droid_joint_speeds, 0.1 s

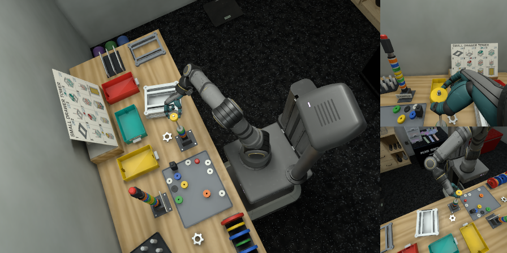R joints 27 20 -52 107 70 86 -63, 328 -273 1072, 27 65 -71, 92 -40 -1, 21, tips 13 15 104, 13 60 105, 6 38 53. Torso joints 556. Base. Camera 290 330 2268, -1 -40 -92, -91 38 -16

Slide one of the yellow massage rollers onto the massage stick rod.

[0.22, 0.46, 0.24, 0.21, 0.34, -0.10, -0.58, 0.93, 0.000, 0.000, 0.000, 0.000, 0.000, 0.000, 0.000, 0.000, 0.000, 0.000, 0.000, 0.000, 0.00]
